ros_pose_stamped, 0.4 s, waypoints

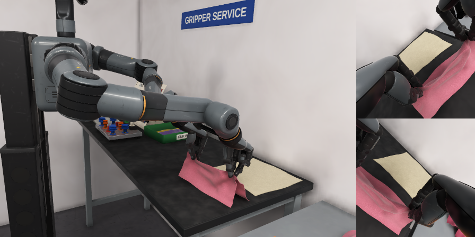R 572 -374 102, 1 2 -100, 87 50 2, 0, tips 15 29 123, 23 43 122, 6 44 122, -14 43 56. L 496 -223 99, 1 0 -100, -98 -22 -1, 0, tips 18 -35 123, 24 -49 125, 6 -46 123, -14 -43 56. Base. Camera 204 -1085 452, 24 94 -24, 97 -24 4
right_pose: {position: {x: 0.5717, y: -0.3739, z: 0.1015}, orientation: {x: -0.500, y: -0.866, z: -0.012, w: 0.000}}
right_gripper: {position: 0.0000}
right_thumb: {thumb_x: 0.0150, thumb_y: 0.0294, thumb_z: 0.1233}
right_index: {index_x: 0.0232, index_y: 0.0433, index_z: 0.1224}
right_middle: {middle_x: 0.0056, middle_y: 0.0440, middle_z: 0.1217}
right_ring: {ring_x: -0.0136, ring_y: 0.0432, ring_z: 0.0562}
left_pose: {position: {x: 0.4962, y: -0.2234, z: 0.0987}, orientation: {x: -0.780, y: 0.626, z: -0.004, w: 0.003}}
left_gripper: {position: 0.0000}
left_thumb: {thumb_x: 0.0184, thumb_y: -0.0348, thumb_z: 0.1226}
left_index: {index_x: 0.0237, index_y: -0.0492, index_z: 0.1245}
left_middle: {middle_x: 0.0056, middle_y: -0.0456, middle_z: 0.1234}
left_ring: {ring_x: -0.0136, ring_y: -0.0427, ring_z: 0.0563}
base: {forward: 0.0000, left: 0.0000, turn_left: 0.000}

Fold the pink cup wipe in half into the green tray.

right_pose: {position: {x: 0.5753, y: -0.3704, z: 0.1264}, orientation: {x: -0.505, y: -0.863, z: -0.014, w: -0.003}}
right_thumb: {thumb_x: 0.0213, thumb_y: 0.0624, thumb_z: 0.1087}
right_index: {index_x: 0.0224, index_y: 0.0307, index_z: 0.1155}
right_middle: {middle_x: 0.0056, middle_y: 0.0339, middle_z: 0.1154}
right_ring: {ring_x: -0.0134, ring_y: 0.0432, ring_z: 0.0561}
left_pose: {position: {x: 0.4971, y: -0.2217, z: 0.1240}, orientation: {x: -0.777, y: 0.630, z: -0.007, w: 0.007}}
left_thumb: {thumb_x: 0.0214, thumb_y: -0.0657, thumb_z: 0.1086}
left_index: {index_x: 0.0217, index_y: -0.0298, index_z: 0.1156}
left_middle: {middle_x: 0.0056, middle_y: -0.0319, middle_z: 0.1146}
left_ring: {ring_x: -0.0133, ring_y: -0.0420, ring_z: 0.0569}
base: {forward: 0.0000, left: 0.0000, turn_left: -0.001}
